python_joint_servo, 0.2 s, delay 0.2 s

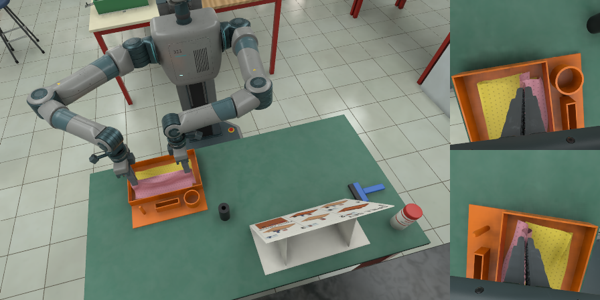R joints 96 60 -97 111 -93 83 -39, 583 -356 100, 11 0 -99, -99 -1 -11, 3. L joints 93 -1 -93 86 -93 87 -3, 582 -132 100, 10 1 -99, 99 0 10, 2. Torso joints 638. Base. Camera 1221 -53 1096, -57 8 -82, 23 97 -6
right.servo_j([1.673, 1.043, -1.689, 1.933, -1.623, 1.457, -0.683])
right.gripper.move(0.003)
left.servo_j([1.629, -0.012, -1.628, 1.501, -1.617, 1.514, -0.051])
left.gripper.move(0.002)
torso.move(0.638)
base.move(0.000, 0.000, 0.000)

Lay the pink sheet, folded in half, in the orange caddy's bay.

right.servo_j([1.610, 1.169, -1.736, 2.179, -1.852, 1.320, -0.524])
right.gripper.move(0.000)
left.servo_j([1.609, -0.011, -1.715, 1.743, -1.805, 1.473, 0.216])
left.gripper.move(0.000)
torso.move(0.639)
